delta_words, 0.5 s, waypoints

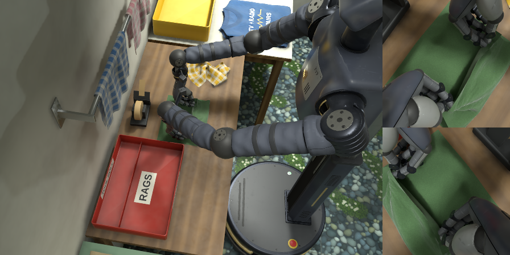R 49 1288 963, 70 71 -12, -70 64 -31, 0, tips 14 47 122, 20 54 125, 4 52 124, -12 48 122, -28 50 109. L 34 1282 814, 70 70 -12, 56 -64 -52, 0, tips 14 -60 115, 23 -48 123, 3 -59 125, -12 -51 122, -28 -53 110. Base. Camera 2099, 3 84 54, 100 -3 0

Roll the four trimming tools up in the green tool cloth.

R up 2 tipleft 1 open 1t501491502i501503500m500507501r500508500l499510501 L left 1 away 1 tipleft 1t502518507i499495501m501501499r500492500l500495500
